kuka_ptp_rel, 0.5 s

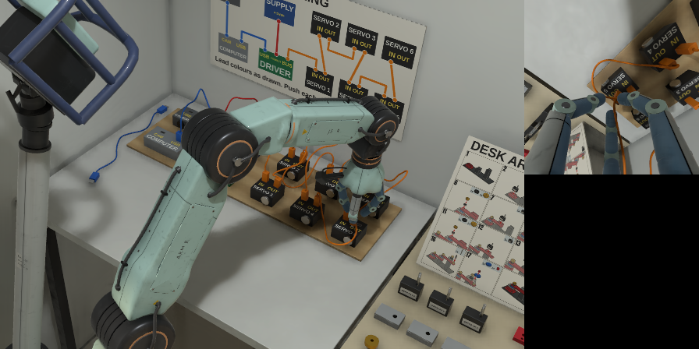R joints 23 13 82 8 72 -42, 493 -177 100, 4 3 -100, 96 28 5, 22, tips 0 -19 147, 16 9 147, -17 9 146. Torso joints 55. Base. Camera -607 -607 1152, 66 40 -64, 56 -83 5

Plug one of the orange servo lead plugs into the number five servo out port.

PTP_REL {A1 -0.54, A2 0.72, A3 -0.81, A4 -0.17, A5 -0.02, A6 1.61}
GRIP(21.9)
